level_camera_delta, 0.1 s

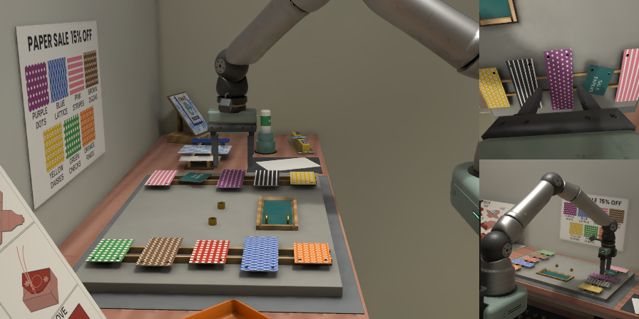R -21 349 1371, 0 100 0, -100 0 7, 69. Base. Camera 422, 0 24 97, 100 1 0

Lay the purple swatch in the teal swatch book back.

R499504500 B500500500
